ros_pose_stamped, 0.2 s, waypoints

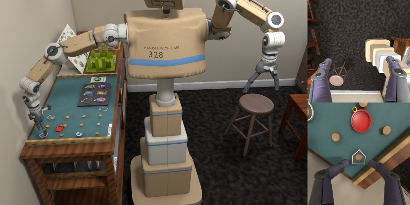R 135 -716 55, 1 0 -100, 79 62 1, 46, tips 0 -32 146, 0 31 147. L 358 387 385, 0 0 -100, 0 -100 0, 126, tips 0 75 146, 0 -74 147. Base. Camera 1364 -204 1070, -81 8 -58, 11 99 -1
right_pose: {position: {x: 0.1346, y: -0.7157, z: 0.0549}, orientation: {x: 0.439, y: 0.899, z: 0.003, w: 0.005}}
right_gripper: {position: 0.0461}
right_thumb: {thumb_x: 0.0000, thumb_y: -0.0318, thumb_z: 0.1460}
right_index: {index_x: 0.0000, index_y: 0.0310, index_z: 0.1468}
left_pose: {position: {x: 0.3583, y: 0.3866, z: 0.3854}, orientation: {x: -1.000, y: 0.000, z: 0.001, w: 0.001}}
left_gripper: {position: 0.1261}
left_thumb: {thumb_x: 0.0000, thumb_y: 0.0745, thumb_z: 0.1460}
left_index: {index_x: 0.0000, index_y: -0.0741, index_z: 0.1465}
base: {forward: 0.0000, left: 0.0000, turn_left: 0.000}

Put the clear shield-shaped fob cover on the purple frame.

right_pose: {position: {x: 0.1380, y: -0.7164, z: 0.0497}, orientation: {x: 0.436, y: 0.900, z: 0.000, w: 0.001}}
right_gripper: {position: 0.0465}
right_thumb: {thumb_x: 0.0000, thumb_y: -0.0321, thumb_z: 0.1460}
right_index: {index_x: 0.0000, index_y: 0.0316, index_z: 0.1468}
left_pose: {position: {x: 0.3586, y: 0.3867, z: 0.3852}, orientation: {x: -1.000, y: 0.001, z: 0.001, w: 0.000}}
base: {forward: 0.0002, left: 0.0000, turn_left: 0.000}
